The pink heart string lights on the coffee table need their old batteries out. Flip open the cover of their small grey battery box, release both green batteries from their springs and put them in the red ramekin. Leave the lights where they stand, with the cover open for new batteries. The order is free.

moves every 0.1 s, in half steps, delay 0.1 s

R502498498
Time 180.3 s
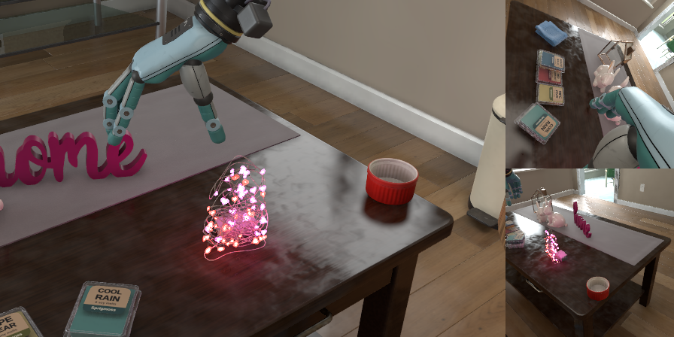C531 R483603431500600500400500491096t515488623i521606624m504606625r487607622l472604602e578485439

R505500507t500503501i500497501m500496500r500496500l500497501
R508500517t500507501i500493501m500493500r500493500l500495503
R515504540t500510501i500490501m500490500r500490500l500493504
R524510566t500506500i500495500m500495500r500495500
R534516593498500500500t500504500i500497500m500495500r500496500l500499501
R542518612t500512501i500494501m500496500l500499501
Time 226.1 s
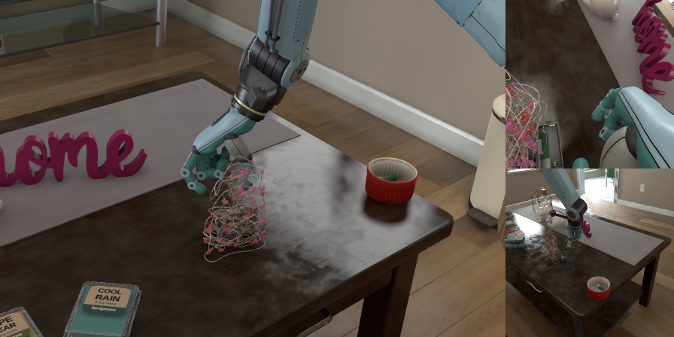C531 R499662493518596478403521515035t516512612i515581613m506543574r490540566l479539559e528526456

R499498510504544486500
R499496508503538490500
R499496504503526492500
hold
R500498500502506498500
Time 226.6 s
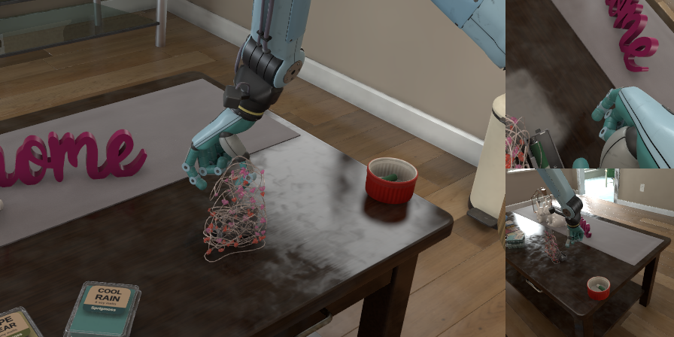C531 R498662494519595475411527538035t516512612i515581613m506543574r490540566l479539559e525524451

hold
hold
hold
Rt501500501i503497502
Rt507513503i506492504
Ri506492504
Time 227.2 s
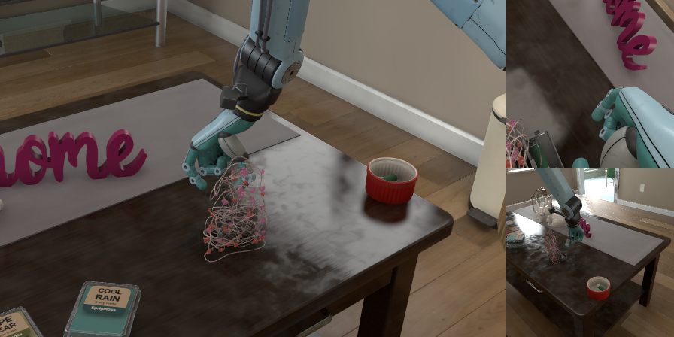C531 R498662495519595476412527539034t516513613i517580615m506543574r490540566l479539559e525524451

Rt504510502i504492503
Rt501503502i502491502
Rt500500502i501491502
Rt500499502i500491502
Rt499497503i499491501
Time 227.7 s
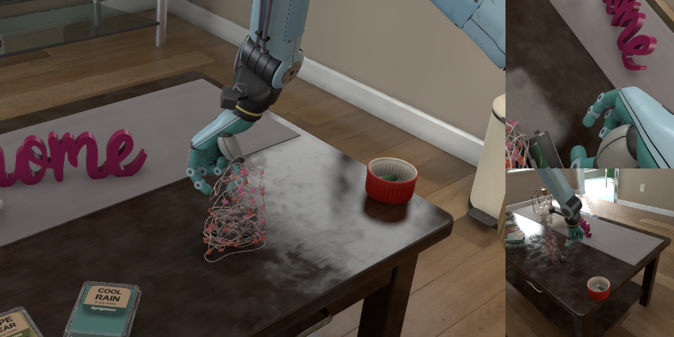C531 R498662495519595476412527539015t522525617i523565620m506543574r490540566l479539559e525524451

Rt499495505i499491501
Rt499492505i499491500
Rt499492505i499491500
Ri499491499
Ri499495500
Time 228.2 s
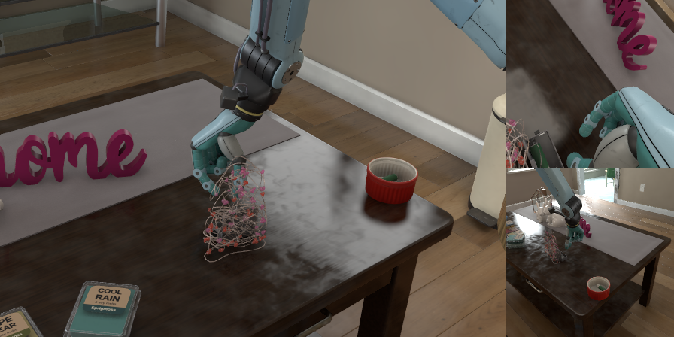C531 R498662495519595476412527539017t520515624i521551621m506543574r490540566l479539559e525524451

hold
R502496498t496493499i499516504
R504498497500492502500t495494494i495536498
R505500493497482506500t496496492i495534496
R508502489497470510500t498499493i496520493
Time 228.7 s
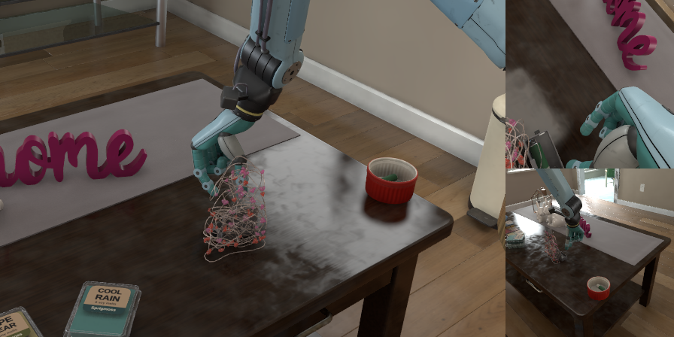C531 R498662494519595476411527537034t516509622i518573622m506543574r490540566l479539559e525525452

R510504487496462512500t499501494i498503492
R510504485496458514500t500504493i500498494e520510535
R512506483496456516500t501510497i501492499m500500499r500500499l500500499
R510506483496454516500t500501497i500500498m499500500r500500499l500499500
R512506483496454516500t500504499i500497499l500499500
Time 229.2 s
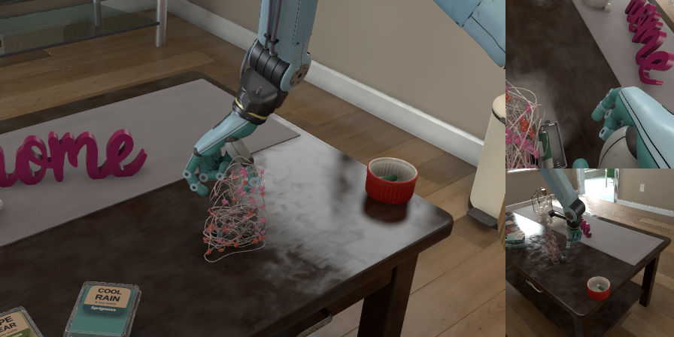C531 R500663492517596478403520511030t516515613i516578614m506543574r490540566l479539559e529527458

R510506483496452516500t500510497i501490497m500500497r500500498l500500498
R512506485494452515500t499500500i500499500m501500500r500500501l500501500
R512506485494454513500t500495499i500505499r500500501
R512504485494454513500m500500502
R512504483496454514500
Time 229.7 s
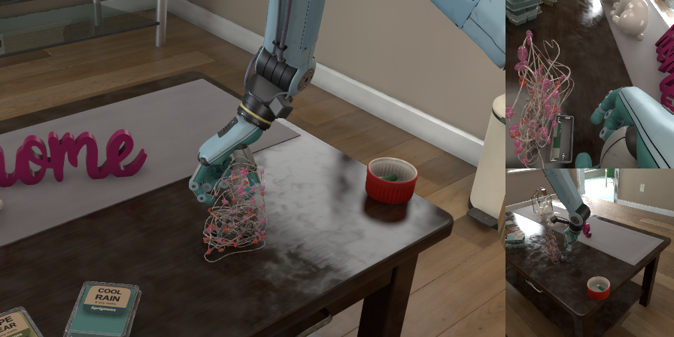C531 R502665489514597480403510479030t515515611i516578611m507543574r490540566l479539559e530531463

R512506483496454516500
R512506483496454516500
R512506483494454515500
R510506483494452515500
R510506485496454514500e504524519
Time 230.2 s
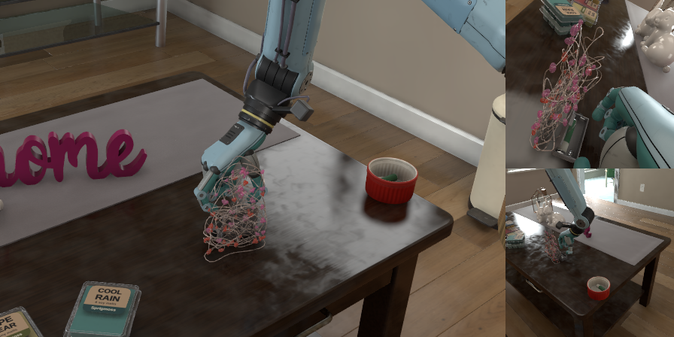C531 R504667486510598481414499449033t515513610i516580611m506543574r490540566l479539559e531536467

R510504487496460512500
R510504489497468510500
R507502493497478508500
hold
hold
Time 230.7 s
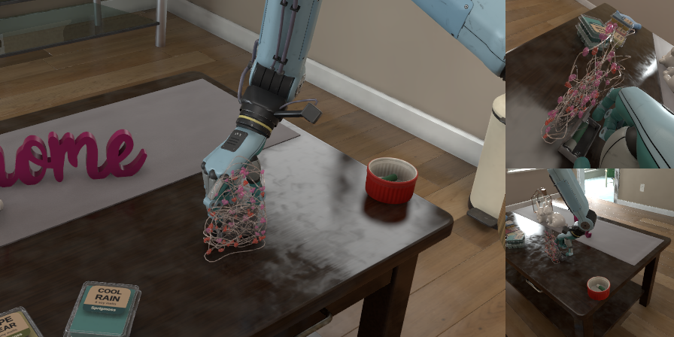C531 R505668484508598481429492430033t515513610i516580611m506543574r490540566l479539559e531539469

hold
hold
R503502496502500498500
R503508492
R503514492
R503516494
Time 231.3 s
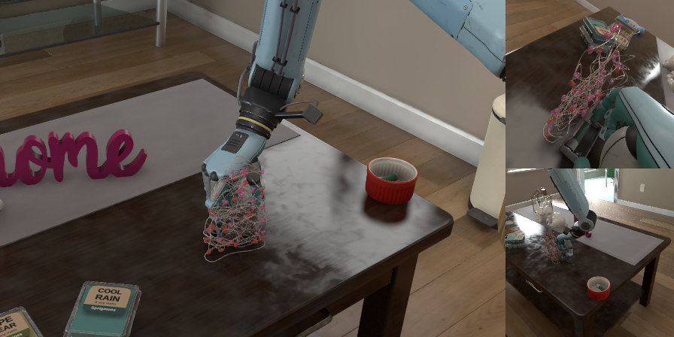C531 R505669484508598482430492429033t515513610i516580611m506543574r490540566l479539559e531539469

R503514496
R501512496
hold
R500502498
hold
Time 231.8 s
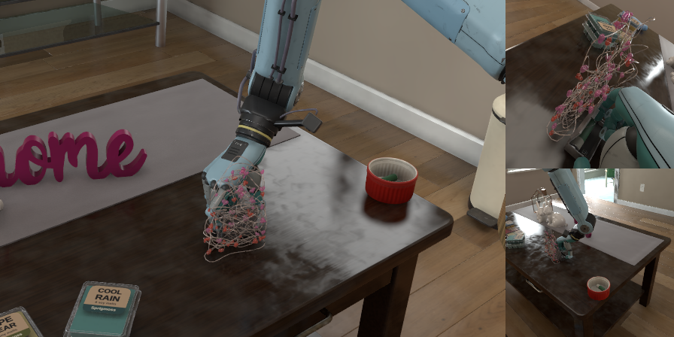C531 R506672483508598482430493429033t515513610i516580610m506543574r490540566l479539559e530541470

hold
R502502498t500503497i500497497
R502504498t501505496i501495497
Rt500500501i500499500
Rt499504502i500495501m500500499r500500499l500500499
Rt500505500i501493499m500500497r500500498
Rt500507498i501492498r500500497l500500498
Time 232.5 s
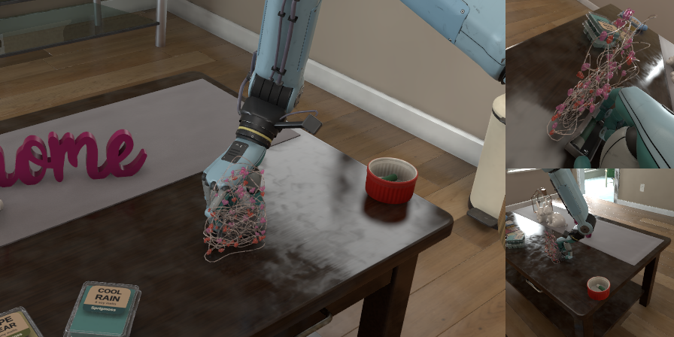C531 R506672483508598481430492429032t516515610i516579609m506543574r490540565l478540559e530542470

Rt500508497i501492497m500500497
Rr500501498l501500498
Rt500509498i501491497m500500498
Ri502490498r500501499
Rt501510498r500500499
Rt501511498i502489497m500500499l500501499
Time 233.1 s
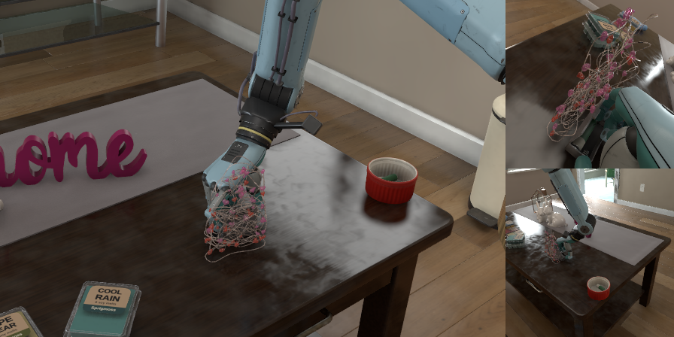C531 R506672483508598481430492429031t515515608i516579608m506544569r490541562l479540556e530542470

hold
Rt501512498i501487497r500500499
hold
R502498500500502502500t501514497i502486496m500500499l500500499
R500498500497506504500
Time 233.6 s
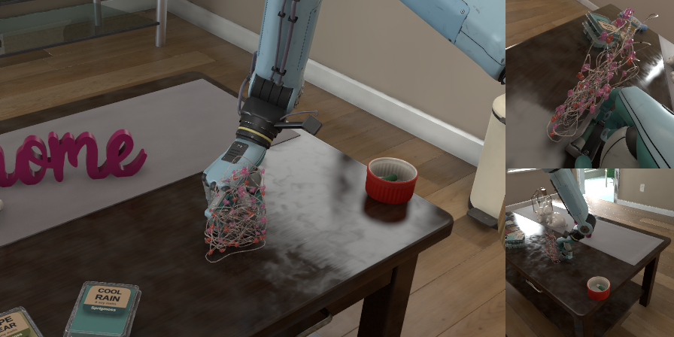C531 R506672483508598481430492429031t515515608i516579608m506544568r490541561l479541555e531542470

R500498502497512508500t501515497i502485496r499501499
R500496502495516509500t502515497i502485495m500500499
R500494502497518508500t502515496i502484495r500501499
R500496502497516506500t503516496i503484494l500500499
Rt502516495i503483493m500501499r500500499
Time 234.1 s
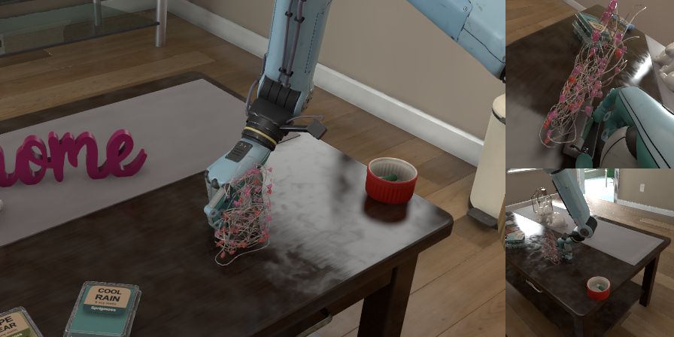C531 R505672483501598479424487437028t515517608i516578608m506544567r490542560l478541554e534542473

Rt502517495i503482493
hold
Rt502518494i503481492m500500499r500501499l501501499
Rt502519494i503480492m500500498r500501498
Rl500501499
Rt501515496i502484494l500500499
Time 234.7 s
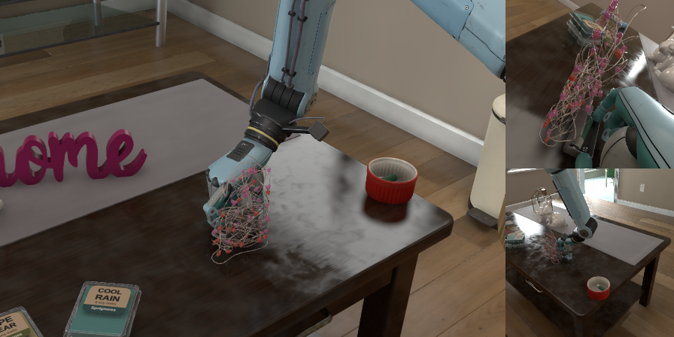C531 R505672484500598478422486439029t516518608i516578608m506545565r490543558l479542552e534542473

Rt501505499i501494499m500500501r500500501l500499500
R502494498t500499500i500500501l500500501
Ri500501501l500500501
R502490498t500499501i500501502
R502486500t500499501i500502503
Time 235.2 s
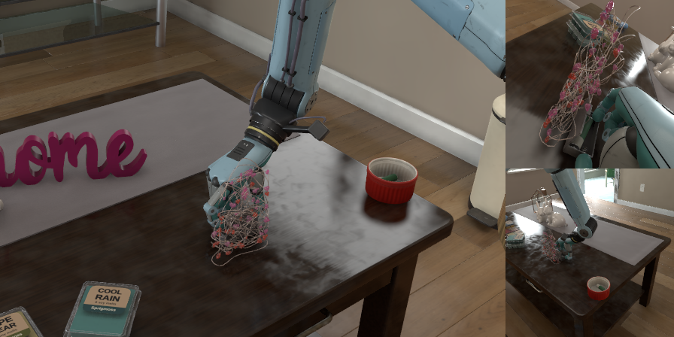C531 R505672484500598478422486439030t516516608i516579610m506545565r490543559l478541553e534541473

R500478500t499496504i499503505m500499503r500499502l500500501
R496472503503504496500t499496504i499502502m500499505r500498504
R491466507503510492500m500500506r500499504l501498503
R480464515506522485500i500500499m500500505r500499505l501498504
R473462523509530479500r500499503l500500503
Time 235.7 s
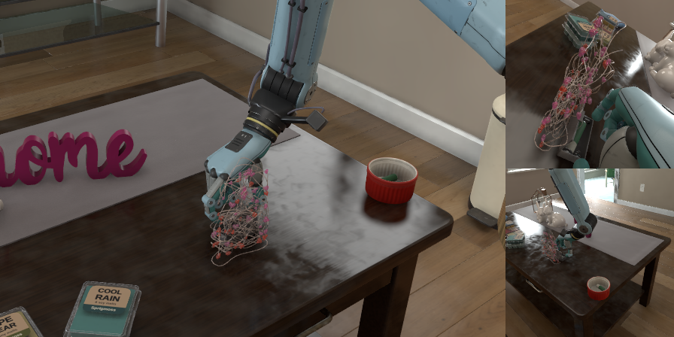C531 R504667485503598480419490442035t515512612i515582613m506544572r490541563l479539556e534537470

R469466524509536475500t500500499m500500502r500500502l500500502
R471470522509542475500r500500501l500500502
R477478519509544477500e485468462
R484484516507546481500
R492490513506548483500
